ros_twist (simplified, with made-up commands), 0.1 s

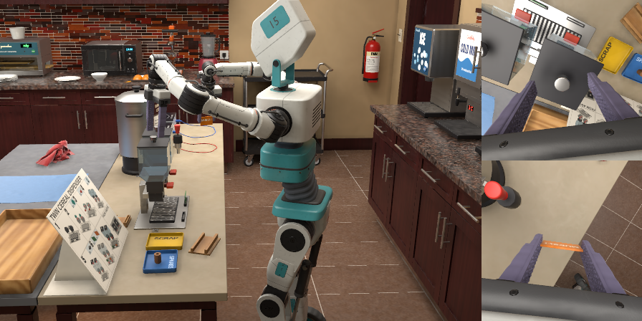R 546 -367 1065, 14 -15 -98, -74 -67 0, 63. L 501 253 1172, 9 4 -99, -80 60 -5, 84. Base. Camera -427 1995 1713, 30 -90 -32, -95 -32 0

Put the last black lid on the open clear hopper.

right_twist: {linear: {x: 0.000, y: 0.000, z: 0.000}, angular: {x: 0.00, y: 0.00, z: 0.00}}
right_gripper: {position: 0.057}
left_twist: {linear: {x: -0.117, y: -0.122, z: 0.045}, angular: {x: -0.09, y: 0.12, z: 0.92}}
left_gripper: {position: 0.084}
cmd_vel: {linear: {x: 0.000, y: 0.000}, angular: {z: 0.00}}
